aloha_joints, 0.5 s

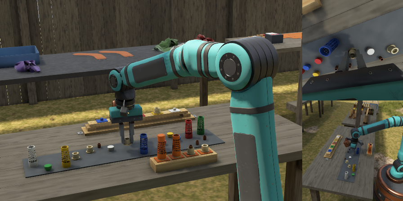R joints -24 4 105 0 71 24, 629 250 49, 0 0 -100, 0 100 0, 21. Camera -786 497 634, 93 -22 -30, -24 -97 -3
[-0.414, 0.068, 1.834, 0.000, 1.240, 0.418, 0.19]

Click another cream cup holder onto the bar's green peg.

[-0.322, 0.275, 1.502, -0.003, 1.362, 0.325, 0.00]
